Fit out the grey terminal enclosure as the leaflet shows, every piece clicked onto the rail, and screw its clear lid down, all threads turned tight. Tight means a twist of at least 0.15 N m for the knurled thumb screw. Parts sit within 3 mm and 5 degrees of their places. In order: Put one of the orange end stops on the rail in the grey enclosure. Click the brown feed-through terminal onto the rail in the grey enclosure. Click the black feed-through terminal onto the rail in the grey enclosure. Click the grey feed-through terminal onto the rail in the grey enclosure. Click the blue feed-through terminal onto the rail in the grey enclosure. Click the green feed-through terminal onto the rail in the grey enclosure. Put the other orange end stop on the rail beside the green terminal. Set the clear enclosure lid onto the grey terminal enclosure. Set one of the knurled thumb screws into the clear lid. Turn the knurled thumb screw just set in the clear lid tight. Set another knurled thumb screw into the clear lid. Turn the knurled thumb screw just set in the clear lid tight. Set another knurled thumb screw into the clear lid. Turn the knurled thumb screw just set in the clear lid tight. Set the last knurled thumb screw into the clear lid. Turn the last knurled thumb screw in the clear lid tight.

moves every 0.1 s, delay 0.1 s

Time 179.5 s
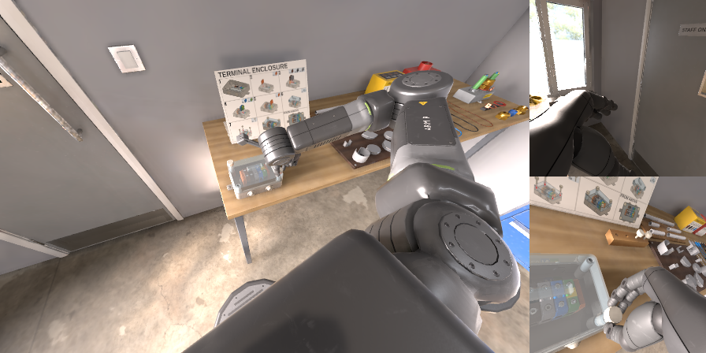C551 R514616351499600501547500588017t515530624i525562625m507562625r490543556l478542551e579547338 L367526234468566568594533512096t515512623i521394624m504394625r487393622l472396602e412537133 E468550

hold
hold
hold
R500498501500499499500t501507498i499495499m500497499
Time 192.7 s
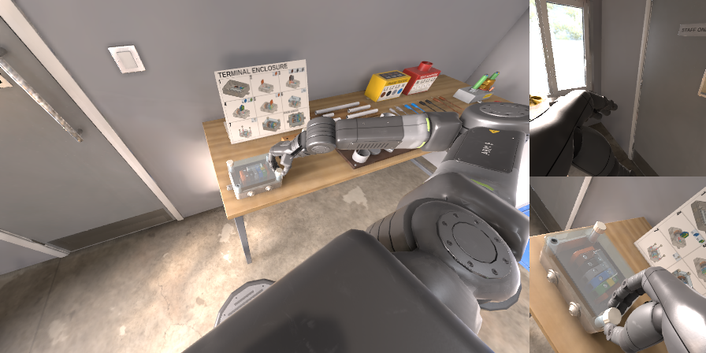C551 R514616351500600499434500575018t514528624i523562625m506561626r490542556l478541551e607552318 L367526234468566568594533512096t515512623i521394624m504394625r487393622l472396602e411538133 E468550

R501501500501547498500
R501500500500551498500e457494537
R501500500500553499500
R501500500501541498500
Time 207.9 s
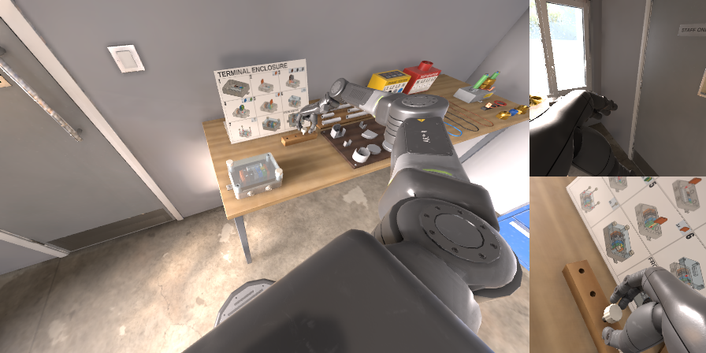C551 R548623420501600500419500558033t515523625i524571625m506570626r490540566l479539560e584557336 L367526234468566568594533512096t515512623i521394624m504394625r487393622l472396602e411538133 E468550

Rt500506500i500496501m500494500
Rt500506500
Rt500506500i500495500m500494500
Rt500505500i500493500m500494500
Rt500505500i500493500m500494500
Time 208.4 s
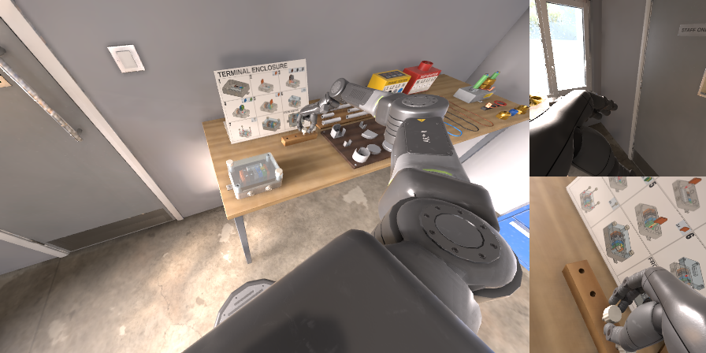C551 R548623420501600500419500558022t515529625i524567626m506565626r490540566l479539560e584557335 L367526234468566568594533512096t515512623i521394624m504394625r487393622l472396602e411538133 E468550

Rt500503499i500498499m500498499
Rt501510497i499497498m500497498r500500499l500500499
Rt502517494i499495497m500495496r500500497l500500497
Rt502519494i499492498m500492497
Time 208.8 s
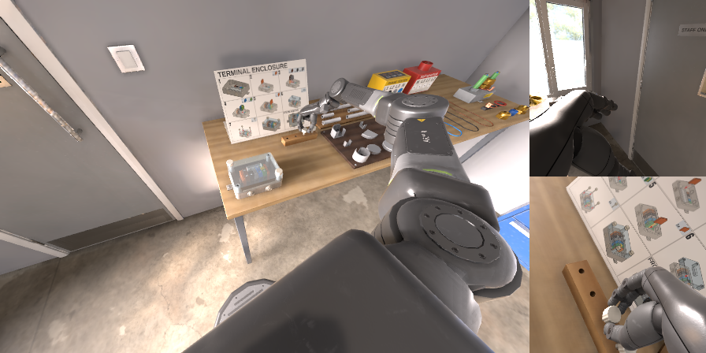C551 R548623420501600500419500558019t515530625i524564626m506562626r490540566l479539559e584557336 L367526234468566568594533512096t515512623i521394624m504394625r487393622l472396602e411538133 E468550

Rm500492497r500500497
R499489500i498490498r500500497l501501498
R499477500500499500500t502516495i498490497l501501498
R496464497500491500500r500500497l501501498
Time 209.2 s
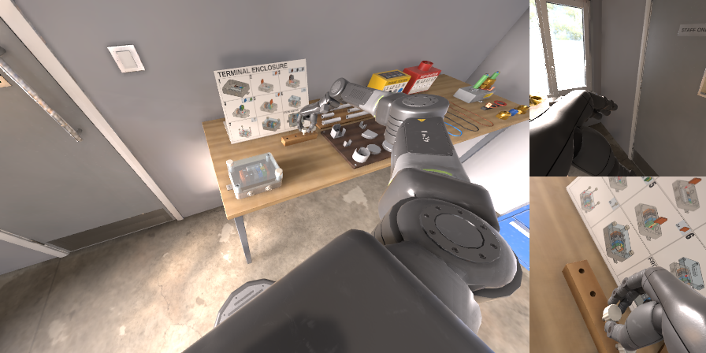C551 R548622420501600500419500558017t515532624i524565626m506562625r490540562l479539556e584556335 L367526234468566568594533512096t515512623i521394624m504394625r487393622l472396602e411538133 E468550

R491459493499479500500r500500497l500500498
R485463487499467500500e479490510
R480471481499459500500r500501497l500500498e470490513
R476478477500454500500
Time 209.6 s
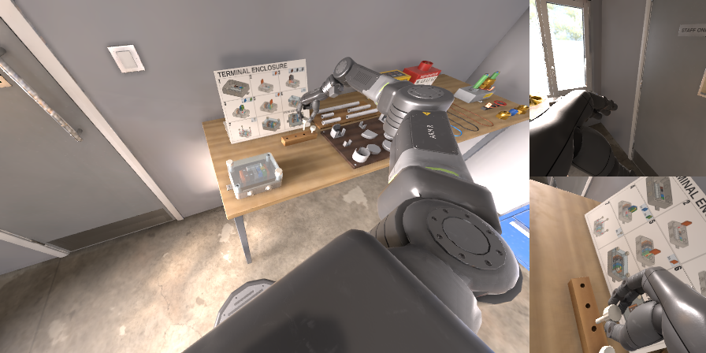C551 R545607417500600500406500535017t515532624i524564626m506562625r490540559l479540554e581552337 L367526234468566568594533512096t515512623i521394624m504394625r487393622l472396602e411538133 E468550

R474481475500452500500
R473487472499452500500r499501499l500501499
R472490471499452500500
R472494471499453499500
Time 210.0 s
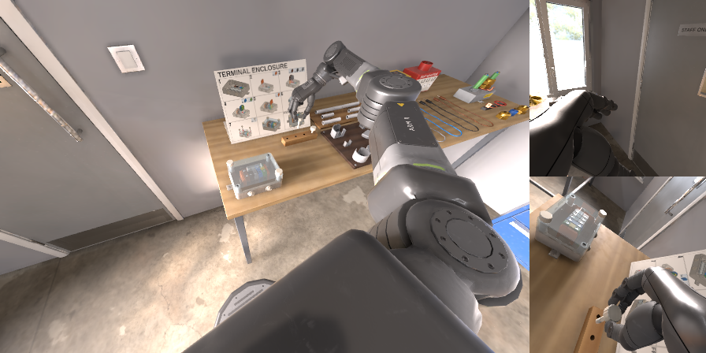C551 R535599407500600501405500470017t515532624i524564626m506562625r490541557l479541552e566550343 L367526234468566568594533512096t515512623i521394624m504394625r487393622l472396602e411538133 E468550

R471496470499452499500r500501499l500501499
R472498470499453500500e476494503
R472500470499452500500e481493502
R472502470499453500500e484490502
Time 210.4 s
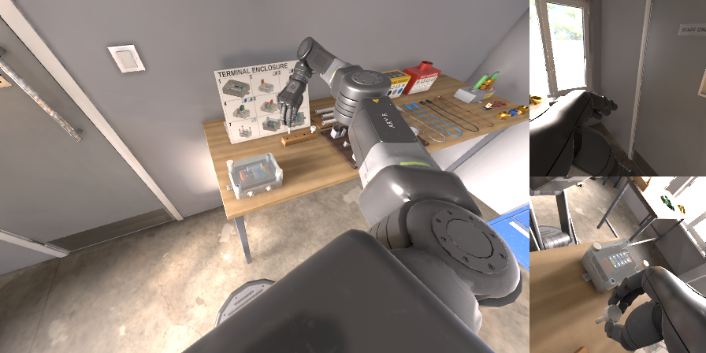C551 R524598395500600501444501417017t515532624i524564626m506562625r490542556l478542551e553549345 L367526234468566567594533512096t515512623i521394624m504394625r487393622l472396602e411538133 E468550

R473504470499453499500e484486500 Le499501501
R473505471499454500500e485484499
R474506472499455500500
R477508475499458500500
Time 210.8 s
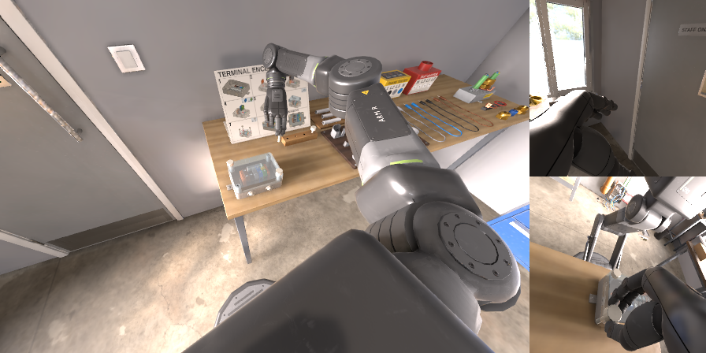C551 R513599383500600501509500400017t515532624i524564626m506562625r490542556l478542551e547543345 L367526234468566568594533512096t515512623i521394624m504394625r487393622l472396602e411538133 E468550

R481508479499464500500
R488505487499478500500
R495502495500491500500
hold
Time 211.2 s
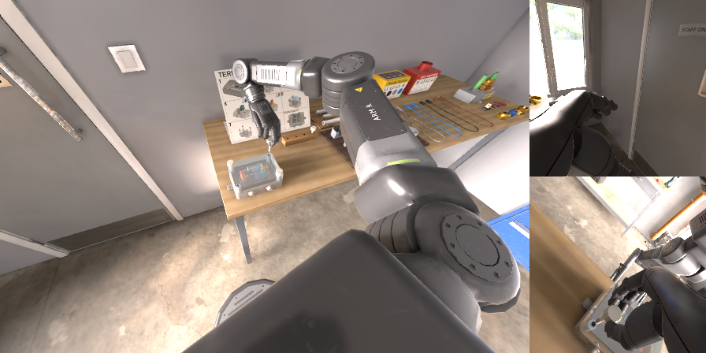C551 R505602374501600500556499417017t515532624i524564626m506562625r490542556l478542551e544542345 L367526234468566568594533512096t515512623i521394624m504394625r487393622l472396602e411538133 E468550

hold
hold
hold
hold
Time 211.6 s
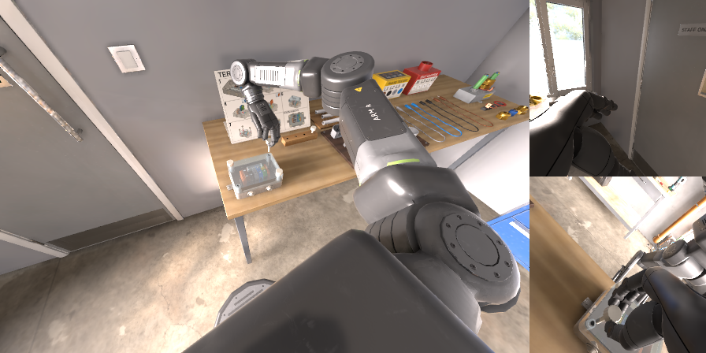C551 R505602374501600500557500418017t515532624i524564626m506562625r490542556l478542551e543542345 L367526234468566568594533512096t515512623i521394624m504394625r487393622l472396602e411538133 E468550

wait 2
R500503501499500498500e493498499
R499507502498500496500e486501499
R498508501t503515495i498491497r500501500e488503500
R499508500m499493497e495502500
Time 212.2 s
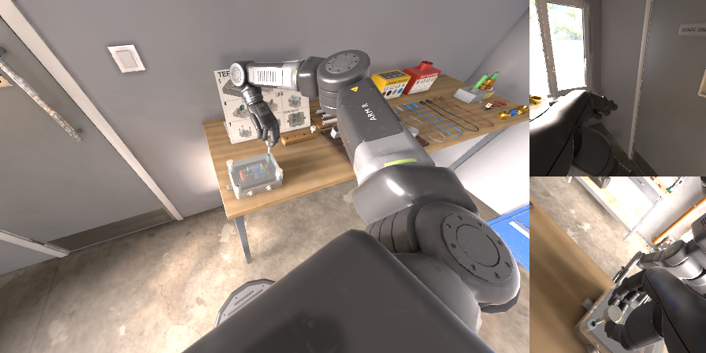C551 R505603374503600499557497418017t515532624i524564626m506562625r490542556l478542551e540541345 L367526234468566568594533512096t515512623i521394624m504394625r487393622l472396602e411538133 E468550

R501508500e499503501
R501510500t502515496i499492498
R501514501m500494498
R501517501501500501500
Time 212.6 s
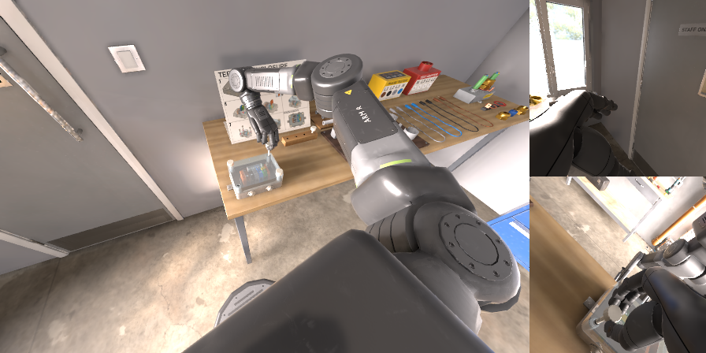C551 R504607374504600498556496418017t516531624i524565625m506561625r490543556l478542551e539543345 L367526234468566568594533512096t515512623i521394624m504394625r487393622l472396602e411538133 E468550

R501516501501500503500
R501514500501500503500
R501510500501500503500
R501507500500501502500
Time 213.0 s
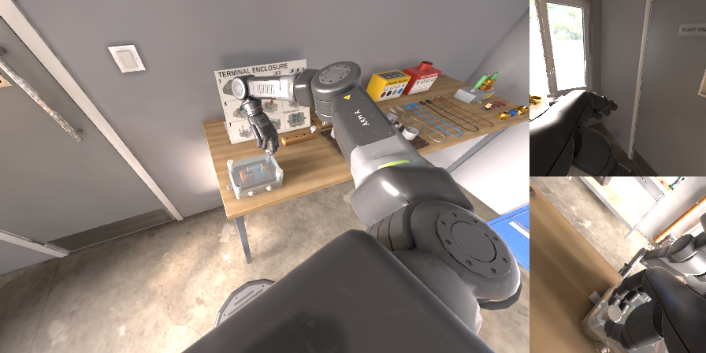C551 R504614374502600499557499418017t516532624i524565626m506562625r490543556l478542551e540546345 L367526234468566568594533512096t515512623i521394624m504394625r487393622l472396602e411538133 E468550

R501503500500510501500
R501501500500521500500e506501500
R501501501500535500500t501514496m500495498
R501501502500547500500
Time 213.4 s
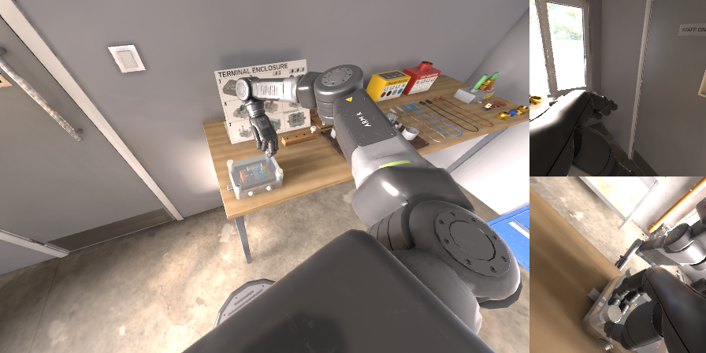C551 R504615375500600500545500410016t515531625i524564625m506561625r490543556l478542551e542547345 L367526234468566568594533512096t515512623i521394624m504394625r487393622l472396602e411538133 E468550

R502501502500554500500e535505499
R502501501500556500500
R502501501500555500500e550497493
R502501501500556501500
